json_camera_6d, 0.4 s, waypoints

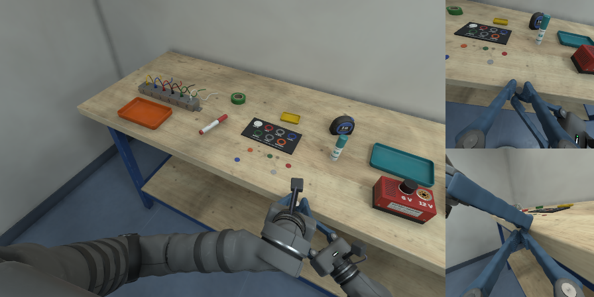R 195 175 657, -54 -67 50, 84 -39 38, 0. L 201 144 637, 40 -12 91, 87 35 -33, 17. Camera 577, 0 -69 -72
{"right": {"position": [0.195, 0.175, 0.657], "rotation": [0.057, -0.625, -0.778, 0.839, -0.392, 0.377], "gripper": 0.000}, "left": {"position": [0.201, 0.144, 0.637], "rotation": [0.280, -0.929, -0.242, 0.875, 0.351, -0.334], "gripper": 0.017}}

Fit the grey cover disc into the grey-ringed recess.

{"right": {"position": [0.194, 0.187, 0.647], "rotation": [0.057, -0.625, -0.779, 0.839, -0.392, 0.377], "gripper": 0.000}, "left": {"position": [0.189, 0.072, 0.682], "rotation": [0.304, -0.930, -0.208, 0.870, 0.360, -0.336], "gripper": 0.015}}
